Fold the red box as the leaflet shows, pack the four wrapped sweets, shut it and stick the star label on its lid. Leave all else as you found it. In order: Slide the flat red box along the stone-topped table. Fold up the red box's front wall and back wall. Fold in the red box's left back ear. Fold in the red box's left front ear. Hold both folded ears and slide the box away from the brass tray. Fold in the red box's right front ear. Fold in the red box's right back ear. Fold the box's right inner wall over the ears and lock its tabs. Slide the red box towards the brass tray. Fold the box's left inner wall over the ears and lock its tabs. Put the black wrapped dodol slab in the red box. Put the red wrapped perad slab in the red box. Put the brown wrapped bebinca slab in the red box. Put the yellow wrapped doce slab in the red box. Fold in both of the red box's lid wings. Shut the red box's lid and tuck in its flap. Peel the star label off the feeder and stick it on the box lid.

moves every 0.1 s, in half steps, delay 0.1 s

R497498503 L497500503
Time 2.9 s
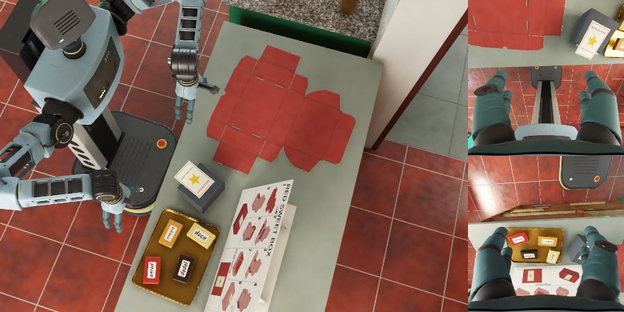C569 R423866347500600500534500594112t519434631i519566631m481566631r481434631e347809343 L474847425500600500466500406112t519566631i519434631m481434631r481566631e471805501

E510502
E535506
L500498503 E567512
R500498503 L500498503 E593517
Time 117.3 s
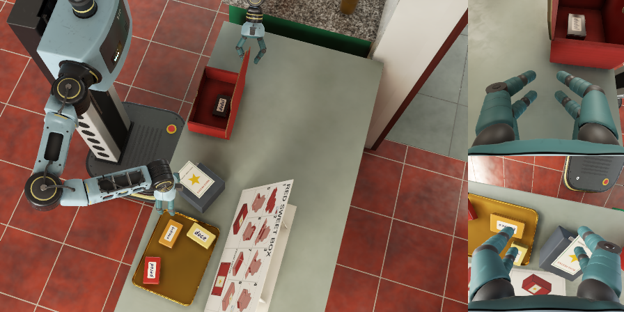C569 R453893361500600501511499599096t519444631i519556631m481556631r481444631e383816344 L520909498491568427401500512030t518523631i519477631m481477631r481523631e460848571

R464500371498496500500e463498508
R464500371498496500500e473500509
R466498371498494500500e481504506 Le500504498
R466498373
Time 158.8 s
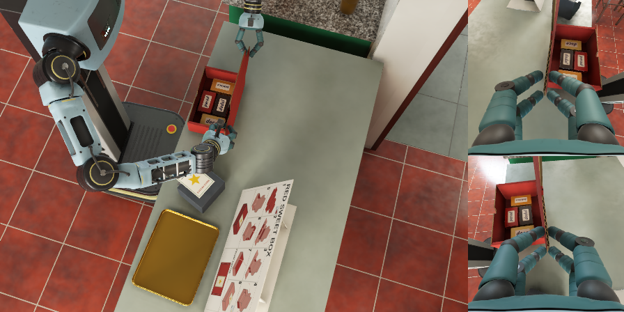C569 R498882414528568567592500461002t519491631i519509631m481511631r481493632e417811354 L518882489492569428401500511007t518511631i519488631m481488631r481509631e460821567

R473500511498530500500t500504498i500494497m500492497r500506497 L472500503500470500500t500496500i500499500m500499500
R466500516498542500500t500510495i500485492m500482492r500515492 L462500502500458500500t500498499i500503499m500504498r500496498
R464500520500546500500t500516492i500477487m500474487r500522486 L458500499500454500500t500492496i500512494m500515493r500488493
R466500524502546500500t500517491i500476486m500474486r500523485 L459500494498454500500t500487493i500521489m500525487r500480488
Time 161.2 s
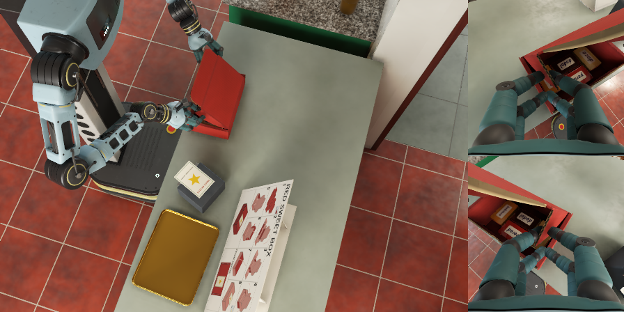C569 R475894432570567524533499406000t520493631i519510630m481504628r481494632e391831364 L489894484549568445425500434001t519508631i519490630m481497628r481507631e427830576

R498508482500454502500t500500499i500501500m500501500r500499500
R502502484500458502500t500498499i500502500m500503500r500497499
R505500487500464502500t500497499i500504500m500505500r500496499 Lt499485492i501523488
R505500491500476502500t499487499i500513500m500515501r500486499 Li501523488
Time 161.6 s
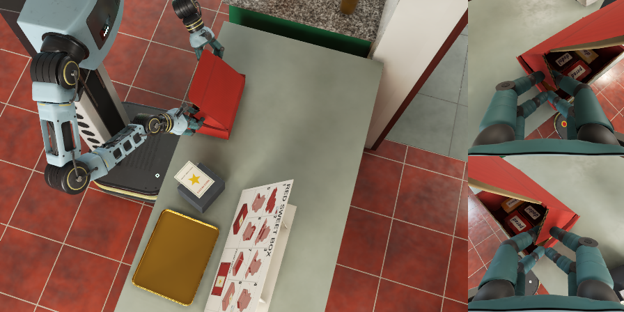C569 R474895430562568540554500416008t520490631i519514631m481506628r481491632e394824357 L489895485544568441420500440001t519508631i519491629m481497628r481507631e432826579

Rt499485499i500515500m500514502 Li501523488
R500498496500492502500i500514500m500512502 Li502523488
R494492497498492500500t499496500i500510500 Li502523488
R488482497498492500500t500501501i500501500 Li502523488
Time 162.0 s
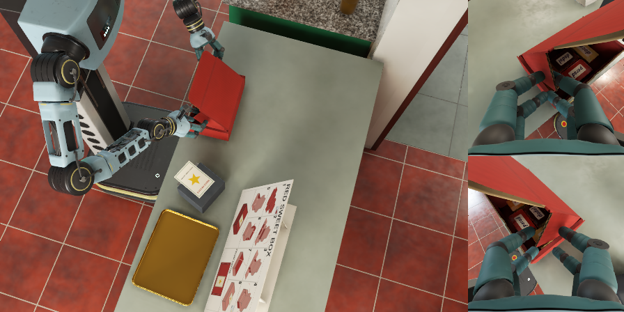C569 R474894430558568545561500421036t519476630i519528631m481519630r481479631e398820355 L489895485543568441419500441000t519508630i519491629m481497628r481507631e432826579

R479472496i500494501m500502501 Li502523488
R474470487500494500500i500492501 Li502523488
R471472475500492500500t500501500 Li502523488
R469478477489492495500i500497500 Li502522488
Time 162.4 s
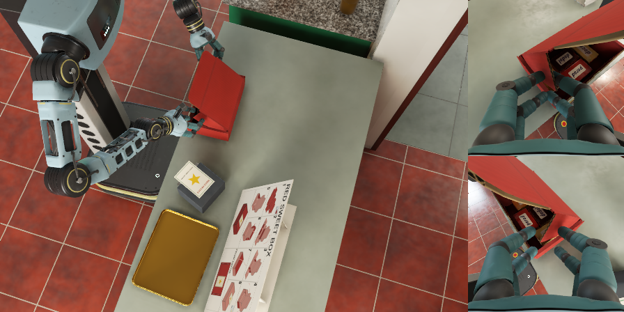C569 R471890428556568547564500423031t519477631i519524631m481522631r481478631e397816352 L489895485543568441419500441000t519508630i519491629m481497628r481507631e432826579

R470482485475496489500e479484490 Li502522488
R469482495464498482500 Li502522488
R474480499458498480500t500497500i500503500m500503500r500497500 Li502522488
R476478499455498479500t500496500m500504500r500496500 Li502522488
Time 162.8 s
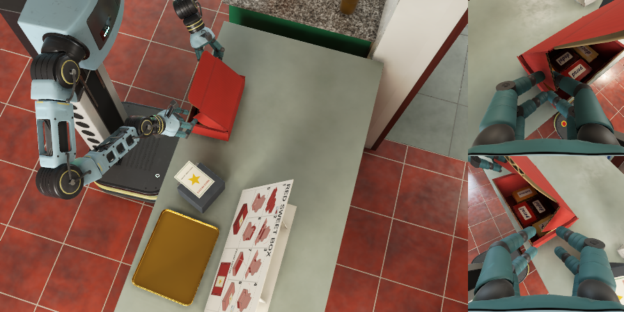C569 R467887426558570540566488426029t519478631i519522631m481522631r481478631e393813350 L489895485543568441419500441000t519508630i519491629m481497628r481507631e432826579

R480476498455500479500i500503500 Li502522488
R484474498457500478500 Li502522488
R488474497458500480500 Li502522488
R492474499456498481500 Li502522489
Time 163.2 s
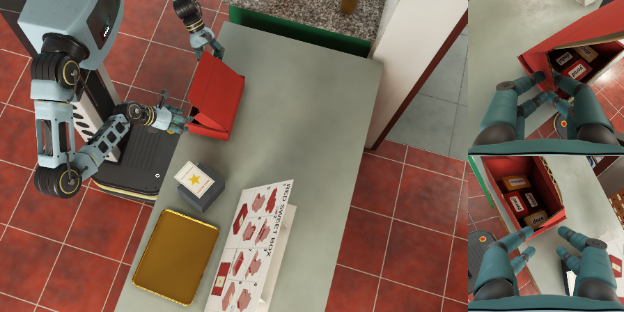C569 R464884425567571522564461433035t519474631i519525631m481525631r481474631e391815352 L489895485543568441419500441000t519508630i519491629m481497628r481507631e432826579

R496472498455498479500 Li502522489
R496472498455498479500 Li503522489
R498474498455500479500 Li503522489
R500474502458500480500e515538527 Li503522489
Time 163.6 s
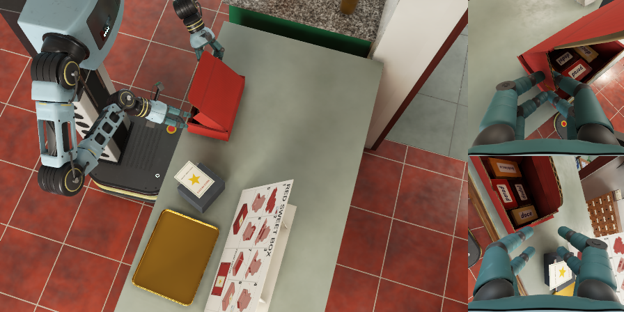C569 R463878424576565503557436450036t519474631i519526631m481526631r481474631e391820355 L489895485543568441419500441000t519508630i519491629m481497628r481507631e432826579

R502474504458500480500 Li503522489
R505474506456500481500 Li503522489
R505474508455500479500 Li503522489
R505476510455498479500 Li503522489
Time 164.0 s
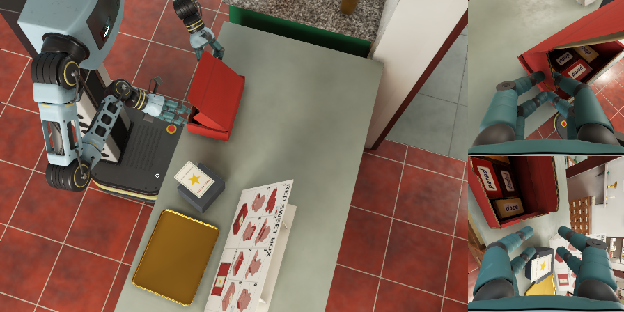C569 R464874424583555488549419469036t519474631i519526631m481526631r481474631e394827360 L489895485543568441419500441000t519508630i519492629m481497628r481507631e432826579

R507478509457498478500 Li503522489
R505484508468500485500 Li503522489
R502490504483500492500 Li503522489
Li503522489
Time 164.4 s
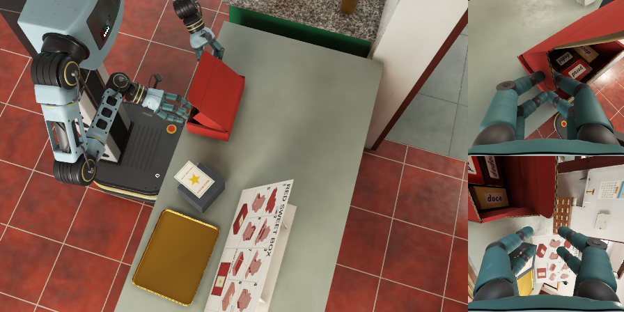C569 R465870426588542478540409488036t519474631i519526631m481526631r481474631e396833365 L489895485543568441419500441000t519508630i519492629m481497628r481507631e432826579

Li503522489
R498500500 Lt499485492i503522489
Li503522489
R500498504500500502500 Lt499480488i503529482m500523484r500469478
R505492511501502506500 Lt499478486i503532479m500527481r500465474
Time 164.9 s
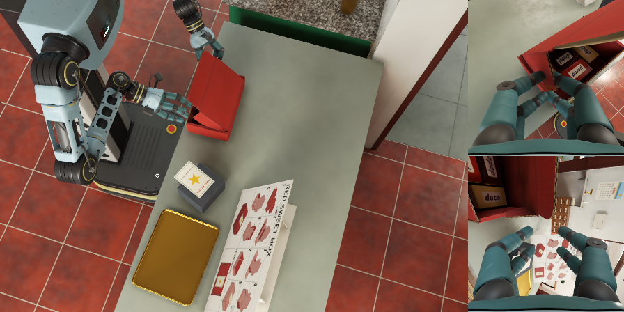C569 R465870426588541477539409490036t519474631i519526631m481526631r481474631e396834366 L489895485543568441419500441000t519508630i519492629m481497628r481507631e432826579

R513488529503502508500 Lt499477485i503533478m500527480
R520490556e533534549 Li503533478r500465473
R523494580500500504500t500505500i500494500m500494500r500506500e540544570 Li503532478
R524496594e543548584 Li503532478
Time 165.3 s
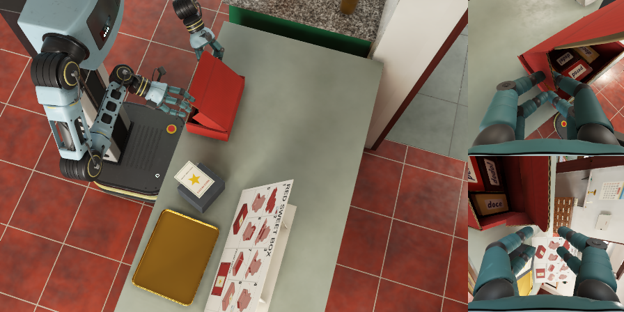C569 R467869430587544477542410489036t519474631i519526631m481526631r481474631e399837370 L489895485543568441419500441000t519508630i519492629m481498627r481506631e432826579

R522496590t500505500e537542584 L498502502500510500500t500486492i502521489m500517489r500477486
R516496575t500505500i500494500m500494500r500506500e528530571 L500502502500526500500t500497499i500504499m500503499r500496498
R508496553t500505500i500494500m500494500r500506500e518518550 L502500504500536502500t500502500i500498500m500498500r500502500
R503496530t500505500i500494500m500494500r500506500 L502500504502536502500t500503500i500496500m500496500r500504500
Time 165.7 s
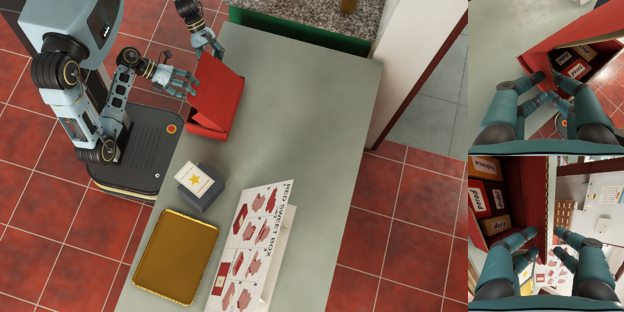C569 R472868446586545476543410489022t519480631i519519631m481519631r481481631e405844384 L489895485539568437415500447002t519509631i519491629m481497628r481508631e435824579

Rt500505500i500494500m500494500r500506500 L505498506502528500500t499507500i500492501m500492501r500510500
Rt500505500i500494500m500494500r500506500 Lt499512499i500485501m500486502r500512499
Rt500505500i500494500m500494500r500506500 L498496504500510500500t499512500i500484502m500486503
Rt500505500i500499500m500494500r500506500 L494492503500508500500i500493501m500489502
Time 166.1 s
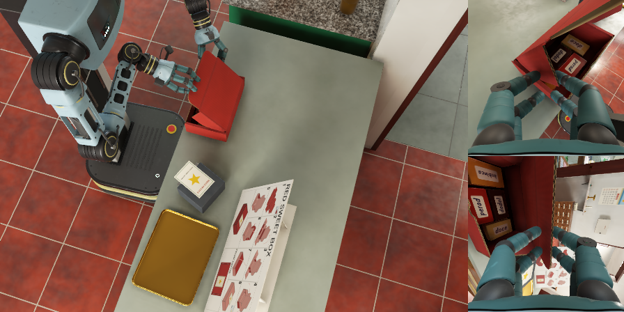C569 R472868449586545477543411489011t519486631i519513632m481513631r481486631e407845388 L489895485530568433409500460016t518517631i519484630m481490629r481515631e445817581

Rt500505500m500494500r500506500 L490486503500508500500t500502500r500503500
Rt500505500m500500499r500506500 L485476506t501498500i500502500m500496501
Rt500506500i500500499m500500499 L483470512500506500500
Rt500504498i500491497m500490496r500508496 L483472526500508500500
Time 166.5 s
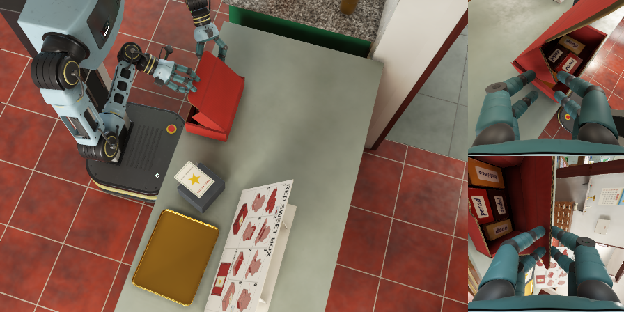C569 R472868449586545477543411489004t519492631i519512632m481510632r481492632e407845388 L488893486527568432407500463031t518524631i519477631m481480631r481521631e446814582

Rt500511493i500478489m500476488r500520488 L498472540504506504500t500496500i500505500m500505500r500496500
Rt500518488i500466479m500464478r500531478 L530472553513496509500t500496500m500505500
Rt500521486i500464475m500463473r500535473 L560468548524486514500t500496500m500505500r500495500
R496500498 L585462523530480517500t500496500i500505500m500505500r500495500
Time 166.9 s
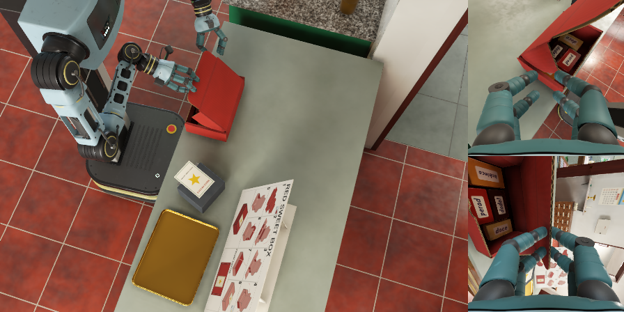C569 R472868449586545477543411489000t519495629i519509631m481508631r481494631e407845388 L488888492524570433406500466023t519520631i519480631m481481631r481519631e448806586

R496502498499500494500 L596460492532478519500t500496500i500504500m500505500r500496500e553512466
R492506499496500480500t500519488 L599460465532478519500t500496500i500505500m500505500r500496500e571528446
R488512499493500469500 L588472444532478517500t500496500i500505500m500505500r500496500e582538425
R484514502490500461500 L566490420534478516500t500496500m500505500r500496500
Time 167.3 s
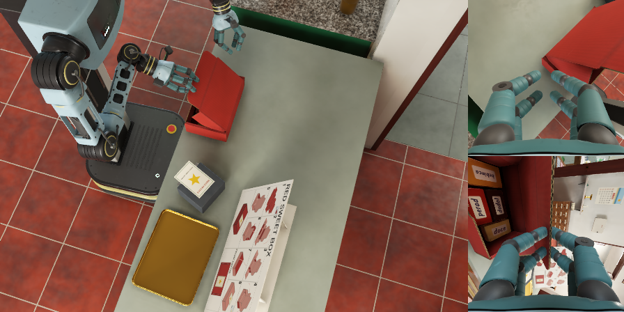C569 R472868449588542476540409489000t519496629i519509631m481508631r481495630e406845388 L504882494523583449411497454014t519515631i519485631m481487631r481514631e455806581

R484516502490500459500 L539510399534478516500t500496500i500505500m500505500r500496500
R486516502489498457500 L522526383534476516500t500496500i500505500m500505500r500496500
R488518501489498457500 L508536374530478515500t500496500m500505500r500496500
R488518499489498457500m500463472r500533475 L500538371525482511500t500496500i500505500r500496500
